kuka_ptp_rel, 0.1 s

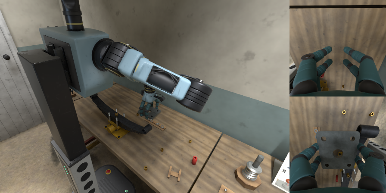R joints 48 66 -80 138 -123 84 66, 292 -201 219, 0 -1 -100, -99 -10 0, 85, tips 19 -50 131, 19 51 132, -19 51 131, -19 -50 132. L joints 84 83 -120 104 -101 55 24, 365 428 159, 0 0 -100, 100 -1 0, 27, tips 18 22 131, 19 -22 131, -19 -22 131, -19 22 131. Torso joints 890. Base. Camera -245 -627 740, 64 56 -52, 66 -75 2

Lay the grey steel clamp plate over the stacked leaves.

R: PTP_REL {A1 -1.24, A2 -4.39, A3 -1.49, A4 -0.86, A5 -2.80, A6 1.56, A7 3.83}
R: GRIP(70.1)
L: GRIP(27.1)
